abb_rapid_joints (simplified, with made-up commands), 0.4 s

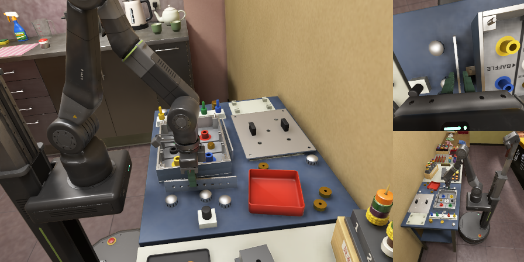R joints 11 32 109 0 39 -7, 412 -137 38, 0 0 -100, 7 100 0, 20. Torso joints 501. Base. Camera 438 -750 608, 0 84 -54, 99 -7 -10
MoveAbsJ [11.2,31.9,109.5,-0.2,38.5,-6.8], v10, fine, tool0;
g_MoveTo 20.3;
Set_torso [500.8];
Set_base [0.0,0.0,0.0];

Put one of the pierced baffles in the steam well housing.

MoveAbsJ [11.1,32.0,109.4,-0.2,38.5,-6.7], v10, fine, tool0;
g_MoveTo 0.3;
